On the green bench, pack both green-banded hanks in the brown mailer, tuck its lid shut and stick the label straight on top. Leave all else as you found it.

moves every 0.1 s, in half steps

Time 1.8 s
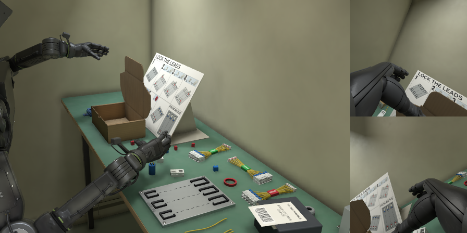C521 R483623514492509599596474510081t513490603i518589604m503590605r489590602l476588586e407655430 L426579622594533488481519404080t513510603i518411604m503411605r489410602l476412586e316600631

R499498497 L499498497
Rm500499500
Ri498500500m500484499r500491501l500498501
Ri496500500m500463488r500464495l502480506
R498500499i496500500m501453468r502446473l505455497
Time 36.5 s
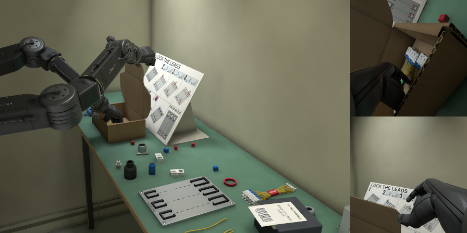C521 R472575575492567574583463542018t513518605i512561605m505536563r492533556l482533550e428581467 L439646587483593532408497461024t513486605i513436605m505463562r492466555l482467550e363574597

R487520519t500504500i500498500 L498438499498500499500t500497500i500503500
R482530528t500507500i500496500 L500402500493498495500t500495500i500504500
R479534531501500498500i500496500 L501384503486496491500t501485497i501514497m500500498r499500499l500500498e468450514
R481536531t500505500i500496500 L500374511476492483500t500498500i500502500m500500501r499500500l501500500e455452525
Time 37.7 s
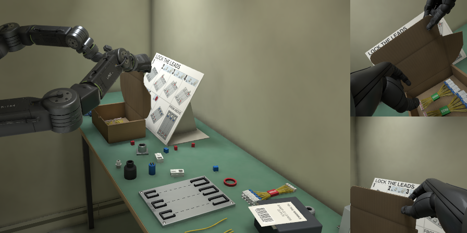C521 R469584582494566575582461542000t513534605i513549606m505536562r492533556l482533550e427585472 L435598600514598486415505448018t512482604i513440605m505463562r492466555l482467550e337562613

R489502494508500484500t500502499i500498500 L464428585459486471500
R484504490512500477500t501513495i502488495m500500499r500501498l500500499e507522475 L465440589459488471500e429528534
R481506489514500471500t502524489i504477488m500500497r500500497l500500498 L468452591459488471500
R479506488517498470500t504531482i507471482 L474466593457488470500
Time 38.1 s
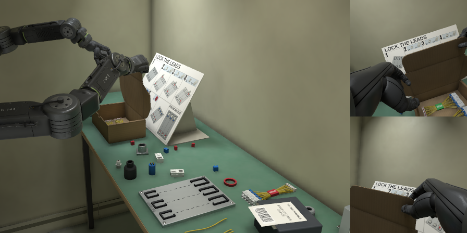C521 R467584581502562578577449539000t514537604i514547605m505537561r492534554l482533549e428588468 L431589614531589466419505441018t512482604i513440605m505463562r492466555l482467550e325567619

R479506488517498470500t503530483i506472483m500500497r500500498l501500498 L484478594457486470500
R479506488517498470500m500500497r500500498l501500498 L495494594457486470500
R481506489517500470500t502528484r500500498 L508508592459486471500
R482506490518500468500m500500497r500500498l500500498 L525528585459486471500
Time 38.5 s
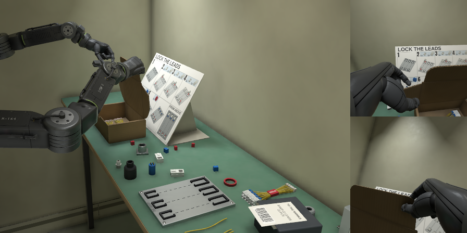C521 R464585580511554583567434534000t515538604i514547605m506537557r492534552l483533547e428597465 L431587628546573450424503435018t512482604i513440605m505463562r492466555l482467550e320574622

R482508490518500468500 L541542578461486472500
R482510490518500468500m500500497r500500498l500500498 L548550563465488473500
R481512489518500468500 L549550549472490477500
R479516488518500468500t501528484m500500498r500500498l500501498 L534536529482492485500
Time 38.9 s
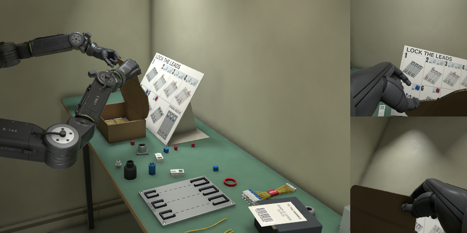C521 R462586579518546587556423529000t515538604i514547605m506537555r492533550l482533545e427608464 L437593637557557441428500431018t512482604i513440605m505463562r492466555l482467550e325582622

R477520488518500468500
R481528489518500468500
R484534492518502468500t500527484m500501499r500501499l500501499
R489540494518502468500
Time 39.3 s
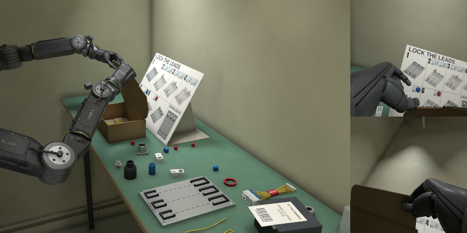C521 R458588577525532591540411521000t515540603i513549605m506537553r492534548l482535543e422621464 L439596639560553440429500429018t512482604i513440605m505463562r492466555l482467550e327585622

R495544496517502470500t500524486
R500538500512502479500
R502530501t499520488i507468482r499501499 L503500499
hold
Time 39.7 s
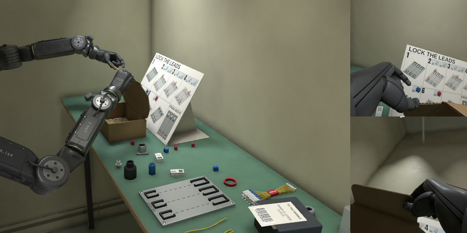C521 R457592577529524593529406515000t514542602i513551606m506538553r492535547l482535543e415633468 L440596639560553440429500429018t512482604i513440605m505463562r492466555l482467550e327585622

R504512499
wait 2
R503506499
hold
L501498496
Rt500520489i507467481r500501500
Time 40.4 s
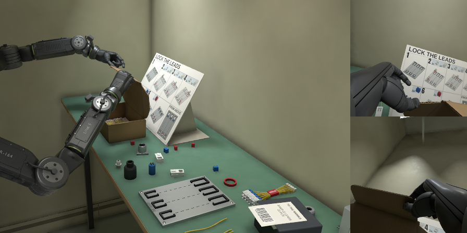C521 R457593577529523593529405514000t514542602i513550605m506538553r491535547l482535543e414634468 L440596639560553440429500429018t512482604i513440605m505463562r492466555l482467550e328585622

L502500494
L501500496
hold
hold
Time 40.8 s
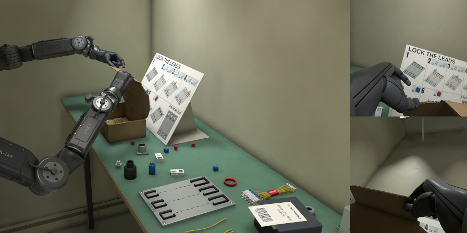C521 R457593577529523593529405514000t514540603i513549605m506538553r491536547l482535543e414634468 L440596639560553440429500429018t512482604i513440605m505463562r492466555l482467550e328585622

hold
R504520501503500491500
R506534502508500482500
R508548503512500477500
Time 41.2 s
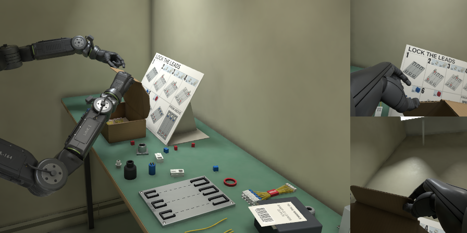C521 R457594577530520593525404513000t513540603i513549605m506538553r491536547l482535543e412636470 L440596639560553440429500429018t512482604i513440605m505463562r492466555l482467550e328585622

R509550503511500481500t500517491i505475487
R506532500503500492500t500506497i501491497
R504506499495500509500t501501499i500501500
R501482498488502521500t502500499i500502500
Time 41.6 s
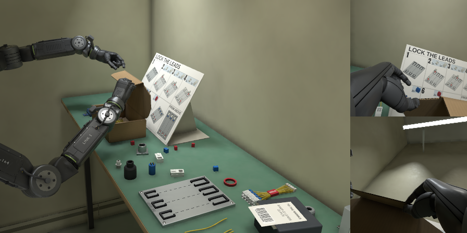C521 R458599577531514594518402509000t512538604i513549605m506538553r491536547l482535543e406641474 L440596639560553440429500429018t512482604i513440605m505463562r492466555l482467550e328585622

R499468497484502533500t502500500i500502500
R499462496481500538500t501498500i500501500e581406444
R505462493480500540500t500492501i500504500m500500501r500499501l500500501e584386442
R512464489477500541500t500484501i500510499m500500503r500499504l500499503e579372445
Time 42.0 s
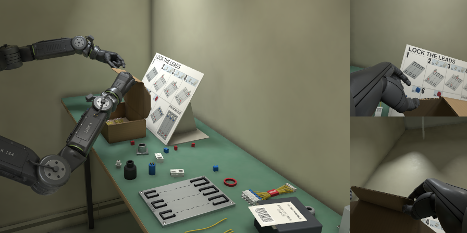C521 R458594577527528592536408518000t513536603i513555606m506538553r491536547l482535543e417630466 L440596639560553440429500429018t512482604i513440605m505463562r492466555l482467550e327585622

R519466483477500543500t500484501i500510499m500499506r500499503
R528470469476500545500i500508499m500500505r500499506l501498504
R535474453476500545500t499494500i499501500m500500505l500500503
R542480445478502545500t500496500i500498500m500500504
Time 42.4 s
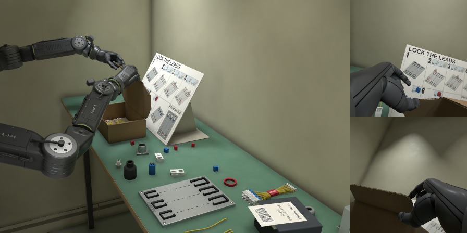C521 R462590574518544588556422528018t513521604i513565605m506537559r492534553l482533548e426610458 L440596639560553440429500429018t512482604i513440605m505463562r492466555l482467550e327585622

R545486444480502546500i500496500r500500502l500500501
R542494453486506546500t500498500l500500501
R535502466492508548500
R531510477496512547500
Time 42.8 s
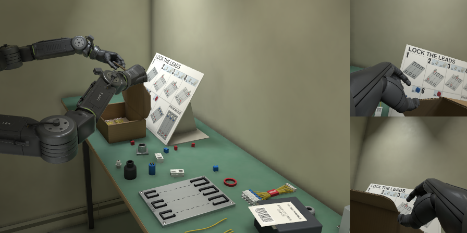C521 R468589567508555583574440532019t513518604i513561605m506537562r492534555l482534549e429596451 L440596639560553440429500429018t512482604i513440605m505463562r492466555l482467550e327585622

R529514483498514548500
R529514485499514546500l501499501e502474507
R529516485501514547500
R529514485501514547500
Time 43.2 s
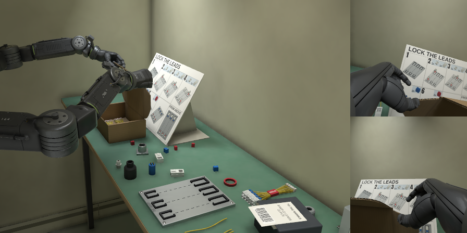C521 R472591565500556583587459528019t513518604i513561605m506537562r492534555l482533550e429592452 L440596639560553440429500429018t512482604i513440605m505463562r492466555l482467550e327585622

R528516486501514547500
R528516486501514547500
R526514486499512544500
R522512486499512540500
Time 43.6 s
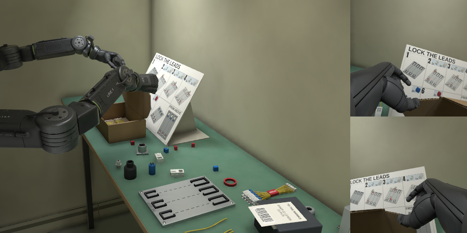C521 R477594563492555583596483521019t513518604i513561605m506537562r492534555l482533550e429591453 L440596639560553440429500429018t512482604i513440605m505463562r492466555l482467550e327585622

R517510489500510532500
R511506493
R506504496500504511500
R501500496
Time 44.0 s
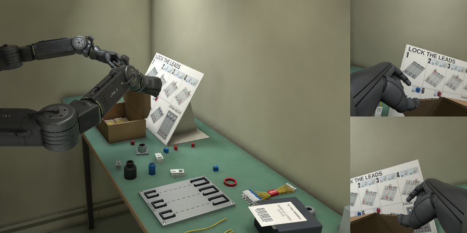C521 R479595562487553584599499516019t513518604i513561605m506537562r492534555l482533550e429590455 L440596639560553440429500429018t512482604i513440605m505463562r492466555l482467550e327585622

hold
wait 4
R499500496
R501500496 L497498497
hold
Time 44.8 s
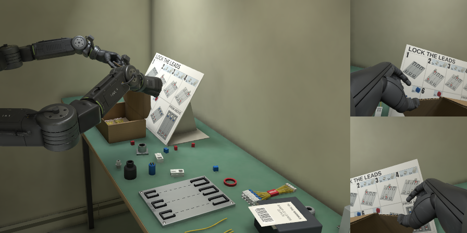C521 R480596561487553584599500515019t513518604i513561605m506537562r492534555l482533550e429590455 L440596639560553440429500429018t512482604i513440605m505463562r492466555l482467550e327585622

hold
hold
R494508504 L500506489
R490518511t500502500i500499500 L505516480t500497500i500502500e503498499
R485526518500498500500t500504500i500496500 L507526475t500495500i500504500
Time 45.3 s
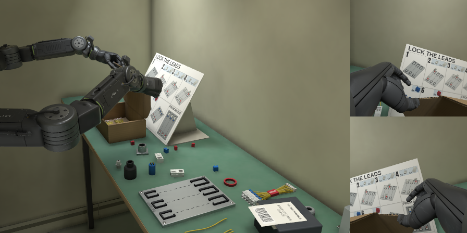C521 R480597562487553584599500515018t513518604i513561605m506537562r492534555l482533550e429591455 L440597638560553440429500429018t512482604i513440605m505463562r492466555l482467550e327585622

R485530520 L508528471500498500500i500504500
R485530520t500504500 L505528472t500496500i500504500
R485528518t500503500i500497500e499510515 L505526474t500496500i500504500
R489518513t500503500i500497500e499504510 L503518480i500504500
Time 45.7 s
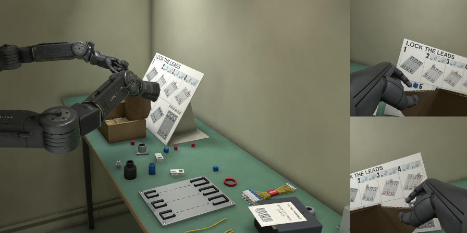C521 R478602565486553584599500516012t513523604i513557605m506537562r492534555l482533550e429593457 L442602634561553441430500429010t512477604i513445605m506463562r492466555l482467550e326585622

Rt500503500i500497500 Lt500497500i500504500
Rt500503500i500497500 Lt500496500i500504500
Rt499503500i500497500 Lt500496500i500505500
Rt499503500i500496500 Lt500496500i500505500
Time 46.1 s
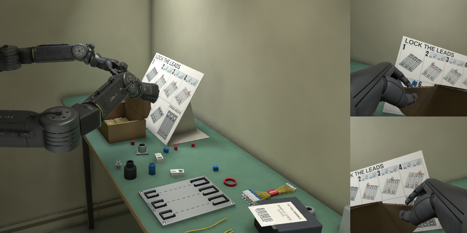C521 R477603567486553584599500516007t513526604i513554605m506537562r492534555l482533550e429593458 L442603633561553441430500429003t512472604i513449605m506463562r492466555l482467550e326585622

Rt499504500 L499498497500498500500t500496500i500505500
R497502497502508501500t500504500i500496500 L499500497498492499500t500496500i501505500
R493502495504516499500t500504500i500496500 L495500496499484497500t500496500i501506500
R491502495506522500500t500504500i500496500 L494500494498478495500t500496500i500501500
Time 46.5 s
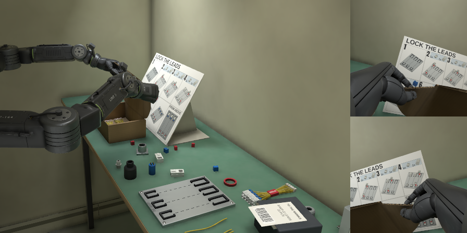C521 R477603566489553584599500513000t512530604i513549605m506537562r492534555l482533550e429593457 L442603633563552442433499426000t513468604i514454606m505463562r492466555l482467550e325585622

R489500494507526498500t500504500i500496500 L492500493498474495500t500499500i500502499
R491500497506528500500t500504500i500496500 L493500491496474494500t501487495i502514494m500500499r500500499l500500499
R491500497508528501500t500504500i500501500 L492502493496474494500t503476488i505527486m500500497r500500497l501500498
R491502497508528501500t501506498i501493498 L491502490496474494500t505468481i507533479
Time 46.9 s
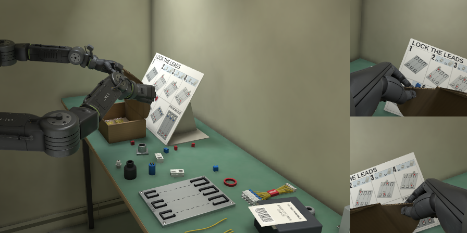C521 R476603566501550587600500499000t512533605i513547606m506537562r492534555l482533550e429596457 L442603633572550451443500418000t512466604i514456605m506463561r492466554l482467549e322580623

R489502496509528499500t503519491i504480490m500500498r500500498l500500498 L491504490496472494500m500500497l501499498
R489502496509530499500t504529483i506469481m500500497 L491502488496472492500m500500497r500500498l501500498
R487502495509530499500t505531481i507469480r500500497 L491504490496470492500r500500498
R487502495510530497500m500500497l501500498e497514516 L489504490496470492500m500500497r500500498l500500498e496526505
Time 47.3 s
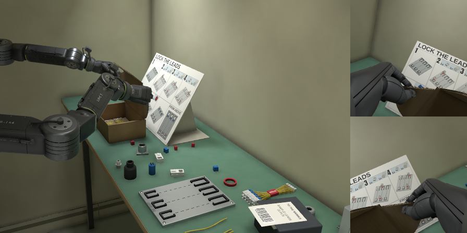C521 R475604566514546588599500484000t512536604i514545605m506537559r492534553l482533548e429599459 L440604632580546461456500410000t512465604i514457605m506463557r492466552l483467547e320580623

R481502493510528497500r500500498 L488504487496470492500
R470504496508528496500m500500497r500500498l501501498 L481506476497470490500m500500498r500500498l500500498
R456506498507526498500r500500498l500500498 L475506464497472490500m500500498r500500498l500500498
R444506504507520498500 L473506450499478491500
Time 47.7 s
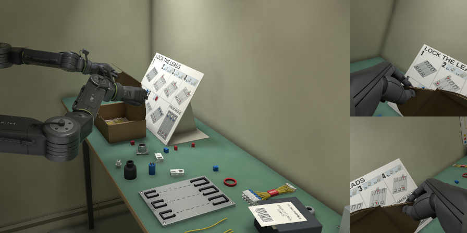C521 R471604565528542586595500469000t511537603i514545605m506537556r492534551l483533546e428601461 L437604629587542473470500404000t511465603i514456605m506463555r492466549l482467545e318584624

R441506511507514498500m500500498r500500498l500500498 L477506443498486493500
R453504513t507527484m500500498r500500498 L487504453t507472483i507532479m500499499r500499499l500499499
R468502512 L495502466
Rt507526485m500500498r500501498l500501499
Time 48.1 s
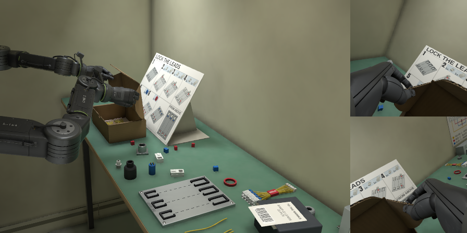C521 R465605565535539585593500462000t512537603i514546605m506537554r492534549l482533544e427604464 L434605623590539479477500403000t512465603i514455606m506462553r492466548l482466543e316586625

hold
Lr500499499l500499499
hold
R494498504t505526486i506471483m500501499r499501499l500501499 L501500490t505473485i507530481
